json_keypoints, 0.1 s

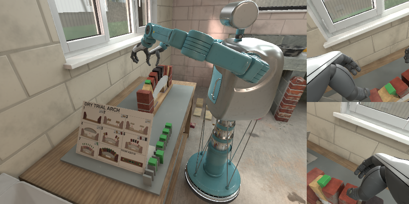R 539 -193 376, 7 40 -91, 98 -20 -1, 39, tips 15 20 125, 21 74 125, 4 74 125. L 580 12 458, -7 -39 -92, -98 19 -1, 50, tips 15 -15 124, 21 -79 125, 4 -79 125. Base. Camera 401 932 709, 11 -86 -50, -99 -11 -2
{"right": {"points": [530.5, -241.3, 485.9, 510.3, -187.2, 376.7, 568.3, -198.9, 376.2], "thumb": [15.0, 19.8, 124.7], "index": [21.1, 73.7, 125.0], "middle": [4.0, 74.2, 125.2]}, "left": {"points": [587.8, 59.1, 568.3, 545.4, 19.0, 457.8, 613.6, 5.5, 458.4], "thumb": [15.3, -14.6, 124.2], "index": [20.9, -79.0, 125.5], "middle": [3.6, -79.4, 125.3]}, "base": [0.0, 0.0, 0.000]}

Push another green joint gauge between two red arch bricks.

{"right": {"points": [530.2, -240.2, 486.3, 509.9, -186.3, 377.0, 568.2, -198.1, 376.5], "thumb": [15.1, 19.6, 124.7], "index": [21.0, 73.6, 124.6], "middle": [4.0, 74.2, 124.9]}, "left": {"points": [587.6, 60.1, 568.3, 545.2, 19.7, 458.0, 613.5, 6.2, 458.6], "thumb": [15.2, -15.1, 124.2], "index": [20.9, -79.3, 125.5], "middle": [3.6, -78.6, 125.2]}, "base": [5.1, 51.4, 0.033]}
